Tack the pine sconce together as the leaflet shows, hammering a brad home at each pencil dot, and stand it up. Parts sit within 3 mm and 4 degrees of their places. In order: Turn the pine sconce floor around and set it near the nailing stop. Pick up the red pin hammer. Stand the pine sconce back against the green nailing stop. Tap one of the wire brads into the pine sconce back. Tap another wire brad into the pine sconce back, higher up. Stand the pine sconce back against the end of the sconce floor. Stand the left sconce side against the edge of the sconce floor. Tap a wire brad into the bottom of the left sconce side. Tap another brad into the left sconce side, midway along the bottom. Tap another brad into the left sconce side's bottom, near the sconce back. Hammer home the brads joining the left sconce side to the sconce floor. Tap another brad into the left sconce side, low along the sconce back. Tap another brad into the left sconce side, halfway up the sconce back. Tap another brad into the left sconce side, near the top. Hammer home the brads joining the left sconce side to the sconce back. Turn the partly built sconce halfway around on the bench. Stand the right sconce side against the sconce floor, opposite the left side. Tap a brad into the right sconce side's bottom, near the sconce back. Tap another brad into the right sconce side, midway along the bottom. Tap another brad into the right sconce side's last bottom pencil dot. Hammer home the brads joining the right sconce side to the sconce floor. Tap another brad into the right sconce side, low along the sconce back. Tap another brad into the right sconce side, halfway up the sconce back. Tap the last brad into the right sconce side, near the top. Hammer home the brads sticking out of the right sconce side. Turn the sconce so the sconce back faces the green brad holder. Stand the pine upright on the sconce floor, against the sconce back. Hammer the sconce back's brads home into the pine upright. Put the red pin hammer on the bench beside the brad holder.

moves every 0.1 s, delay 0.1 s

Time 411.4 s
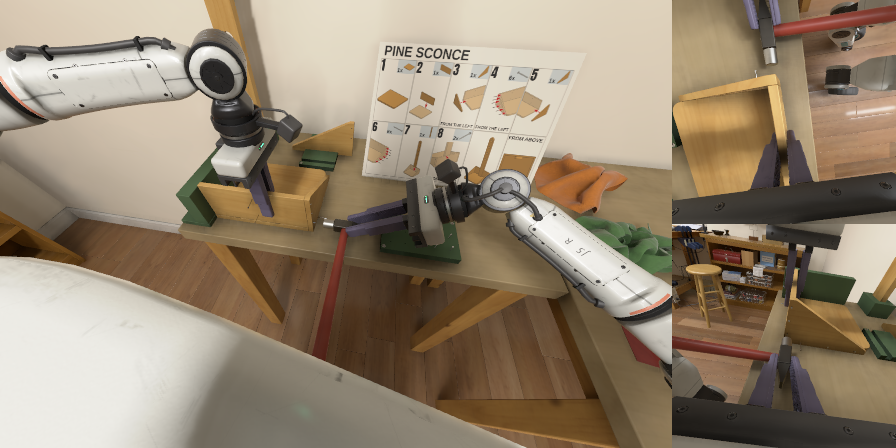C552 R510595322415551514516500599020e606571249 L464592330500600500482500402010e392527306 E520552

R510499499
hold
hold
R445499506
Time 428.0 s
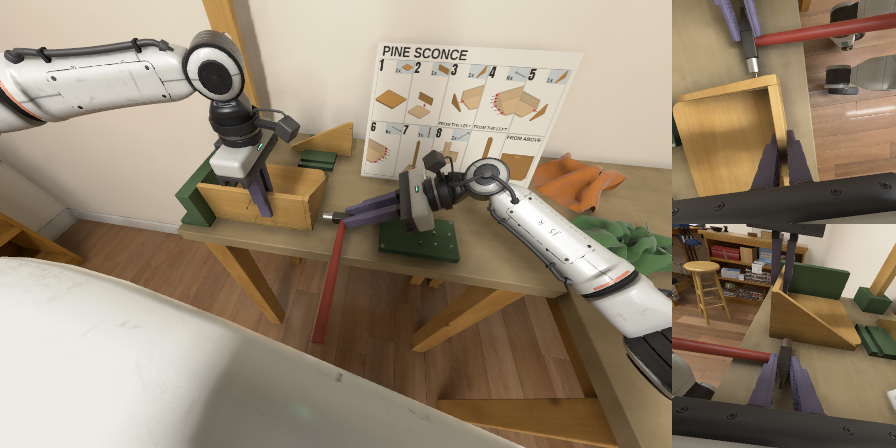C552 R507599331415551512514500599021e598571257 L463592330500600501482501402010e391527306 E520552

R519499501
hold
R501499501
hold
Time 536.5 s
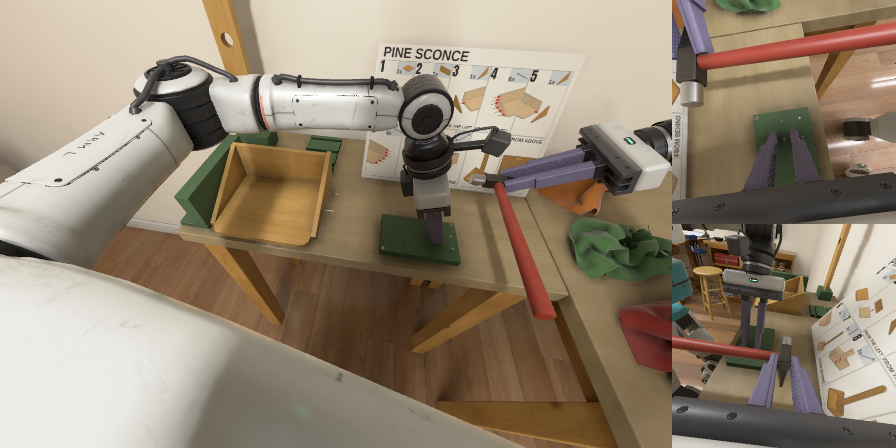C552 R580574334415550515517500599020e613550254 L551597317537593493481500402021e451534323 E520552

L500500500500500500479
hold
hold
hold
hold
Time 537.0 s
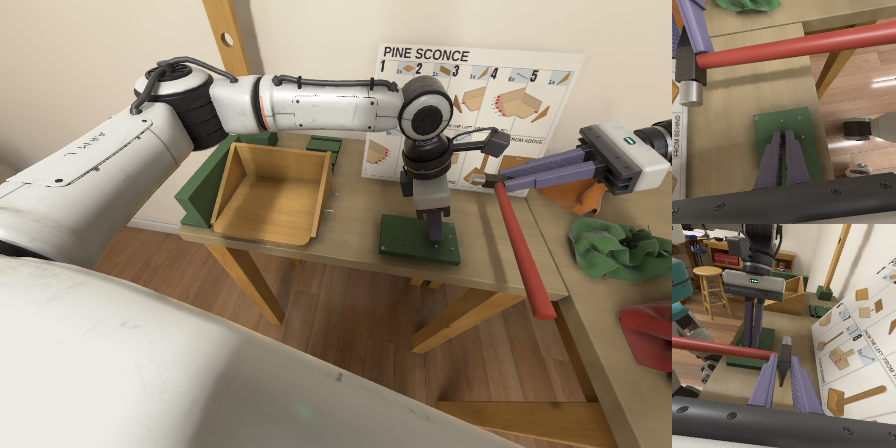C552 R580574334415550515517500599020e613550254 L551597317537593493481500402002e451535323 E520552

hold
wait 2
L499489500
L494479500500500501500e498484500
L476483504501500507500
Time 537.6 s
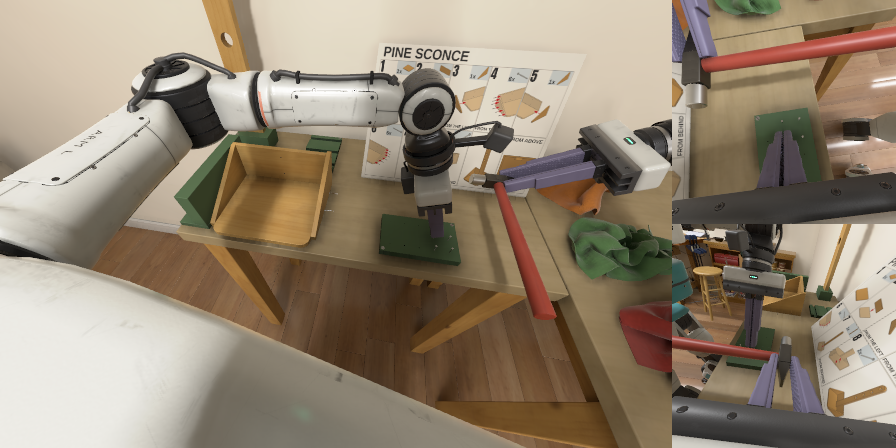C552 R580574334415550515517500599020e613550254 L551593317537593493481500402002e451534323 E520552

L458492507502500512500
L448496509503500515500
L445497510503500516500
L445497510503499516500e483486499
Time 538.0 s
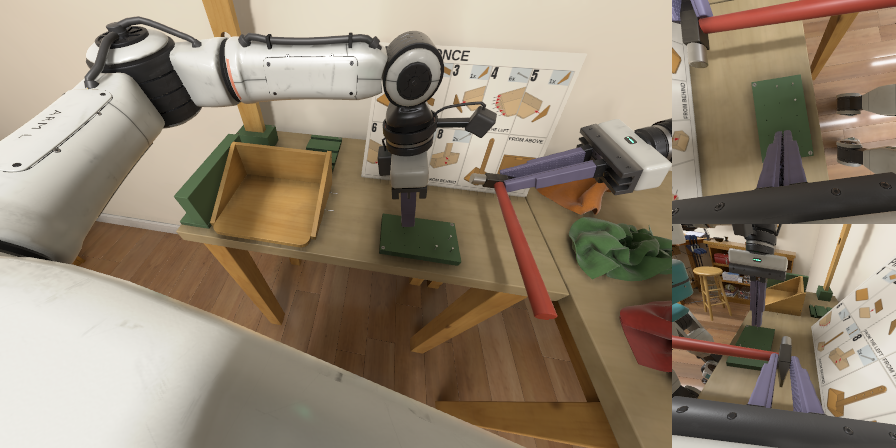C552 R580574334415550515517500599020e613550254 L532589320520598497481501402002e445526323 E520552

L448498509502500515500e483486498
L457506507502500511500
L466515506501500507500
L475520505
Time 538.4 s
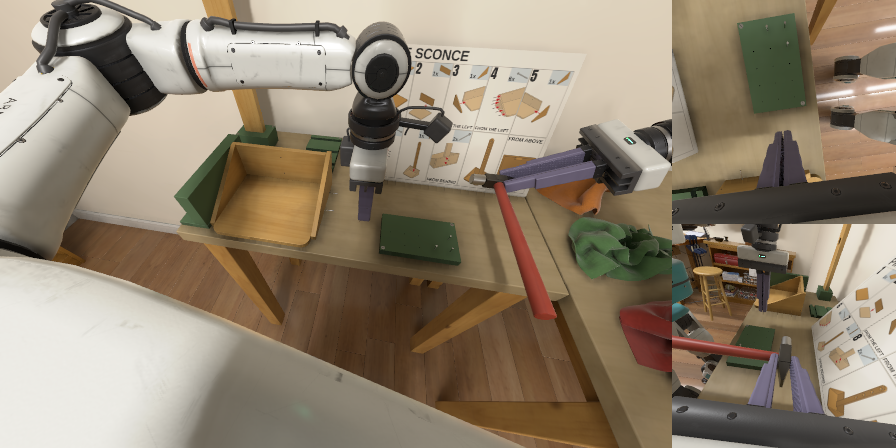C552 R580574334415550515517500599020e613550254 L512590324502600500482501402002e436522323 E520552

L482521503
L493519501
L502515500
L506514499
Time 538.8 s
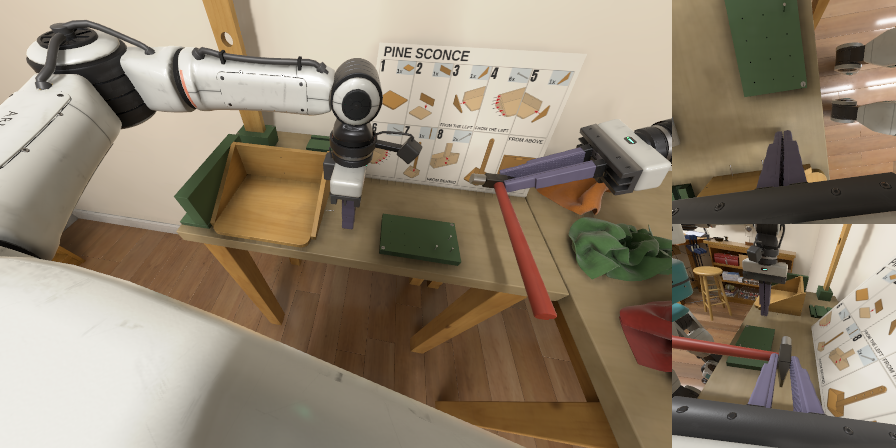C552 R580574334415550515517500599020e613550254 L506599325501600500481500402002e430526323 E520552

L505516499
L502511499
L501502500
hold
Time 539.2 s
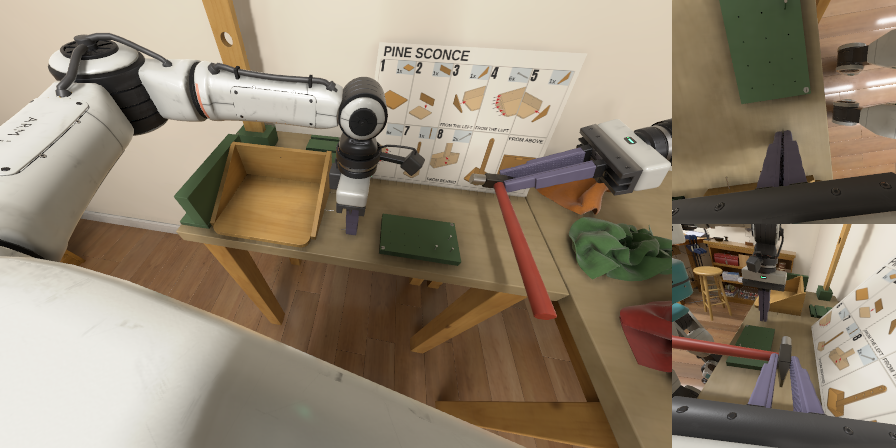C552 R580574334415550515517500599020e613550254 L508603325500600500481500402002e433529323 E520552

hold
L500500500500500500510
L500500500500500500506
L500500500500500500508
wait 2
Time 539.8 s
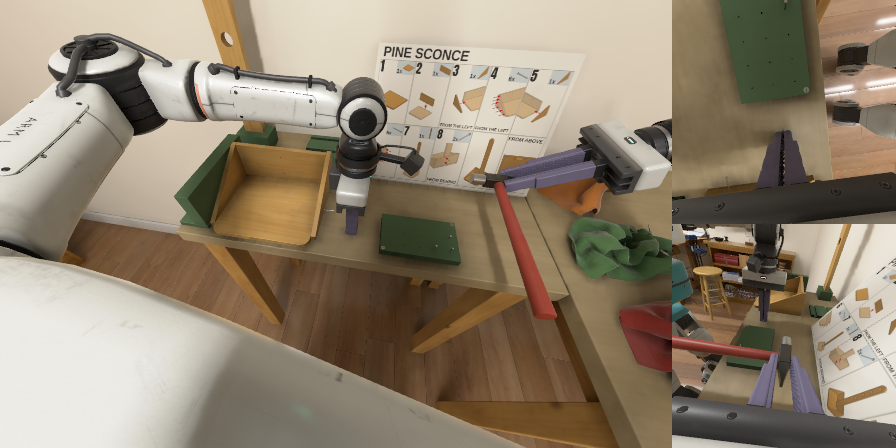C552 R580574334415550515517500599020e613550254 L508603325500600500481500402012e433529323 E520552

hold
L499500500
L493500501
L487500503
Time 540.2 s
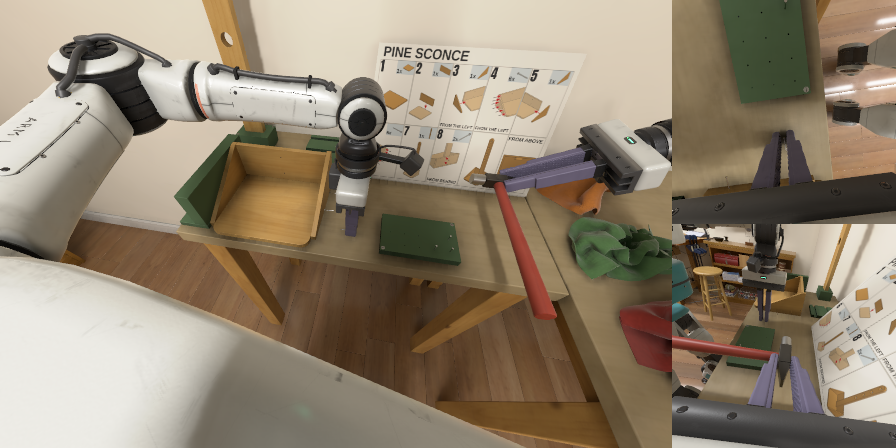C552 R580574334415550515517500599020e613550254 L507603325500600500481500402010e432529323 E520552

L490501502
L496502501
hold
hold
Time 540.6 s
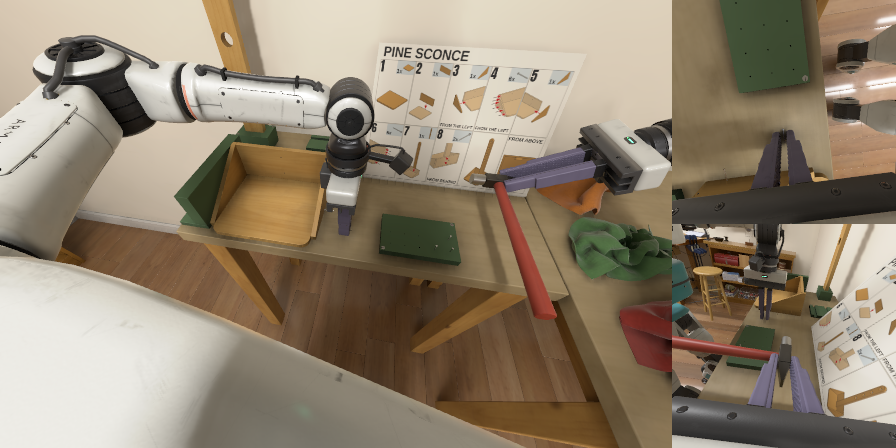C552 R580574334415550515517500599020e613550254 L504603326500600500481500402010e429529323 E520552

L500501500500500500490
hold
hold
hold
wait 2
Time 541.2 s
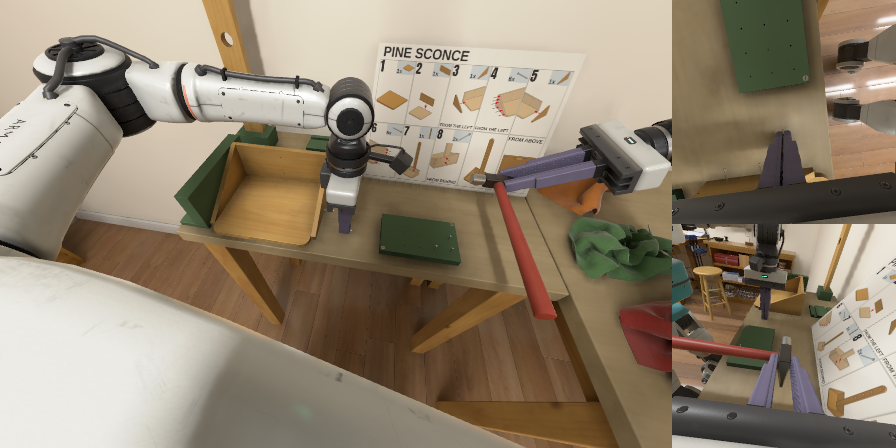C552 R580574334415550515517500599020e613550254 L504603326500600500481500402001e429529323 E520552

L495495501e498493499
R496500499 L490489503500500501500e492491498
R479504493 L486491508501500502500e491495498
R462509486 L482498511501500503500e491498498
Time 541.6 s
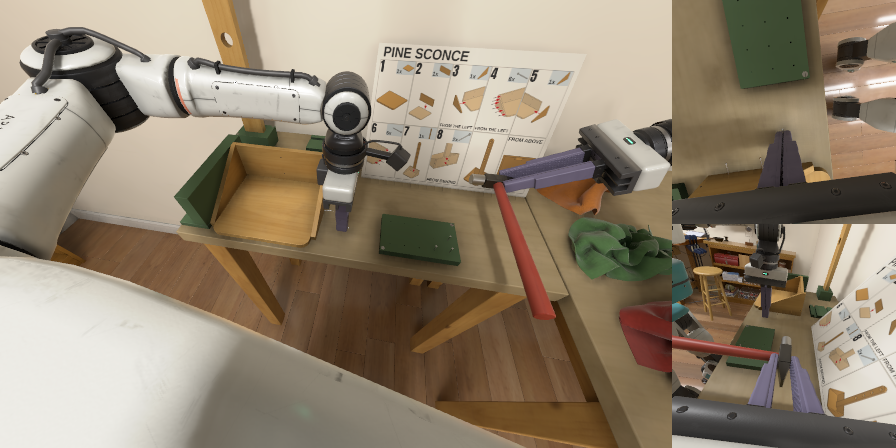C552 R579574334415550515517500599020e613551253 L502601326500600500481500402001e427527322 E520552

R452511481 L486501510
R446512478 L494500504
R443512478
R443512478 L500500500
